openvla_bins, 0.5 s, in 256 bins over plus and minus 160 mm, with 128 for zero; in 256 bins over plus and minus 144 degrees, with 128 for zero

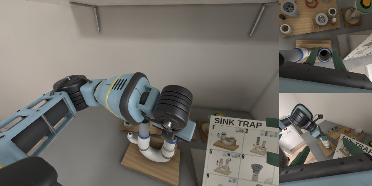R 275 92 236, -68 0 73, 68 -36 64, 110. L 116 146 412, 21 56 80, 85 30 -44, 47. Base. Camera 548, 0 -84 -55

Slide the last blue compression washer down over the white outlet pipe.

128 128 128 128 128 128 255 128 155 145 128 128 128 101 128 128 128
